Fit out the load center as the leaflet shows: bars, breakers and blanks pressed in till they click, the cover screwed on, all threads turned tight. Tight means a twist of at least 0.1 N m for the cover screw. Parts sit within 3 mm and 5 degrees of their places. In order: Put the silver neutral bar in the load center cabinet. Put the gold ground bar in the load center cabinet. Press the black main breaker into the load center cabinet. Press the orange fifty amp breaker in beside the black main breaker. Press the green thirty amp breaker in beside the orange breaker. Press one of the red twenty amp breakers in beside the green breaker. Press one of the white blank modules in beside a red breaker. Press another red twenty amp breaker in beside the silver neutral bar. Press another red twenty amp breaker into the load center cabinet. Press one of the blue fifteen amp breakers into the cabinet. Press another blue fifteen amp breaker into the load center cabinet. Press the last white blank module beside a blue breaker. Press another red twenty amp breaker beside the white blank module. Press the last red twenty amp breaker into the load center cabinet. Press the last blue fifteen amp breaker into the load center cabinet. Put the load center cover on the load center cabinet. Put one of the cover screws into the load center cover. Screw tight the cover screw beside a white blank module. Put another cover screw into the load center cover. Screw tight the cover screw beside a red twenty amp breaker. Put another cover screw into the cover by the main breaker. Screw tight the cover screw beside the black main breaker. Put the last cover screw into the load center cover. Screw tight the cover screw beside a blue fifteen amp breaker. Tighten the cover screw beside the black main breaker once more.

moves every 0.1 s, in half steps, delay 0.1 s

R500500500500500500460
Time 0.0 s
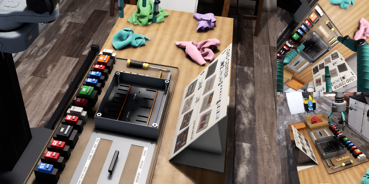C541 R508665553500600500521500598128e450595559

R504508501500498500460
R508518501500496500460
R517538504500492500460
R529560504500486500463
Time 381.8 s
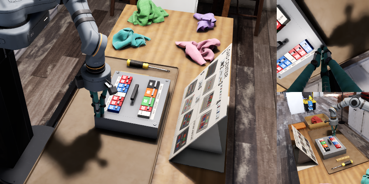C541 R473729485500600500471500404010e445632531

R496500499500622500500
R496500499500592500500
R496500499500546502500e495518505
hold
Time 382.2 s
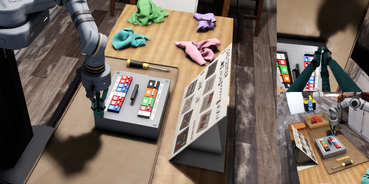C541 R473729485501600500416501446010e444633532

hold
R496500499500500500500
R500500500
hold
hold
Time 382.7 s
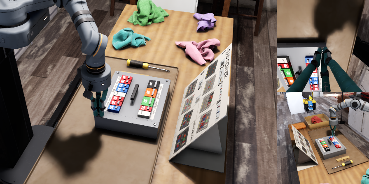C541 R473729485500600500413500451009e444635532

hold
R498500498500450500506
R496500499500400500500
R496500499500382500500
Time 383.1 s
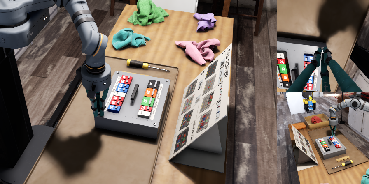C541 R472729485500600500436500423015e444634532

R500498500500382500500
R500498502500380500500
R500500502500380500500e502492498
R500500500500382500500
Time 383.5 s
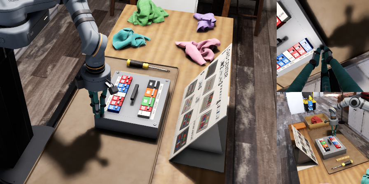C541 R472729485500600501509501400016e445631531

R500500500500382500500
R500498500500380500500
R500500500500380500500e502494498
R502500500500380500500
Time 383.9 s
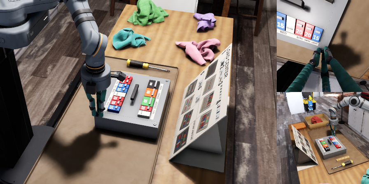C541 R472729485500600500583500445016e445629530

R500500500500380500500
R500500500500382500500
R500500500502382500500
R500500498500382500500e500494498
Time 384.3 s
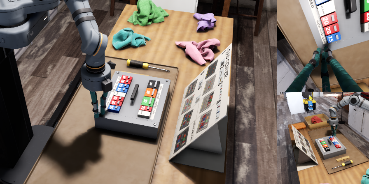C541 R472729485500600500595500531016e446627529

R500500500500382500500
R500500502500380500500
R500500500500380500500
R500500500500380502500
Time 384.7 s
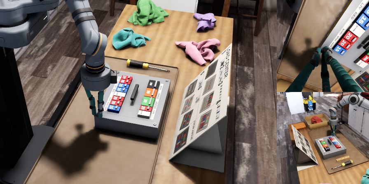C541 R472729485500600500525500597016e446624528

R500500498500380502500e503496495
R500500500500380500500
R498502502500380500500
R500500500500382500500
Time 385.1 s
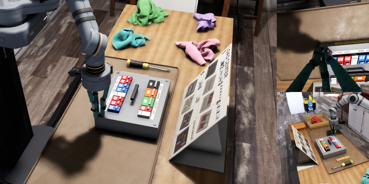C541 R472729485500600500449500586016e447623527

R500500500500382502500
R500500500500382500500e501496494
R500500500500390500500
R500500500500430500500
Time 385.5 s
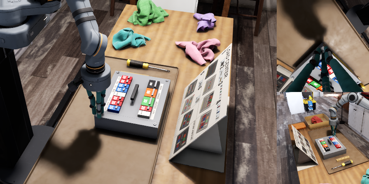C541 R472729485500600500401500515016e447621526

R500500500500476502500
hold
R500500500500500500500
hold
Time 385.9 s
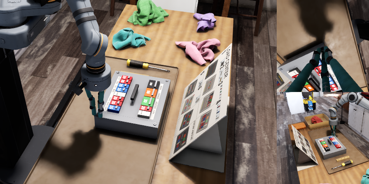C541 R472729485500600500400500494016e447620525

hold
R500500500500500500492
hold
hold
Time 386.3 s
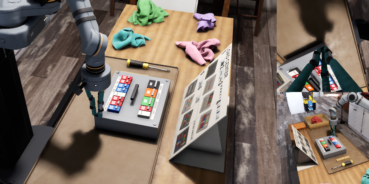C541 R472729485500600500400500494012e447620525

hold
hold
hold
R498500498500510500497
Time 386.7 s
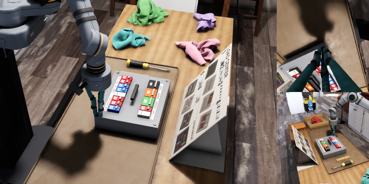C541 R473729485500600500400500494010e447620525

R498500498500550500497
R498500498500594500497
R498500498500616500500
R498500498500620500500e497516509
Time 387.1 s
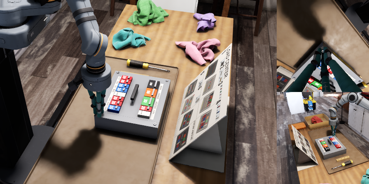C541 R473729485500600500408500540009e447621526

R496500499500620500500
R496500499500620500500
R496500499500620500500
R496500499500620500500
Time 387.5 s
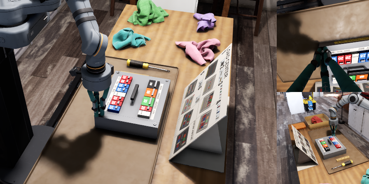C541 R473729485500600500485500599009e447624528

R496500499500620500500
R496500499500620500500e497512505
R496500499500620500500
R496500499500620500497
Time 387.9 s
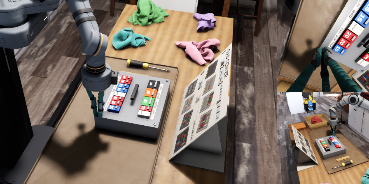C541 R473729485500600500559500580010e446625528

R496500499500620500500
R496500499500620500500e497514507
R496500499500620500500
R496500499500618500500
